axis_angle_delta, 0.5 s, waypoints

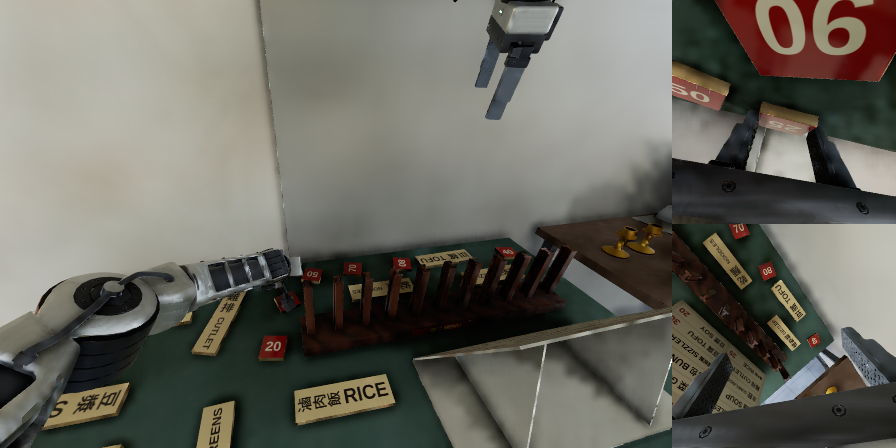R 540 -366 464, 29 -11 -95, 86 -40 31, 110. L 699 8 17, 73 -7 -68, 6 100 -5, 49. Base. Camera 128 -19 500, 84 -18 -51, -21 -98 0

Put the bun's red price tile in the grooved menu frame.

right position: -2.3 2.4 -2.3; rotation: 0.75 -0.13 -0.65 8.9; gripper: 2.5
left position: -1.0 -0.5 8.6; rotation: -0.86 0.25 0.45 25.8; gripper: 3.6
base: 0.0 0.0 0.0
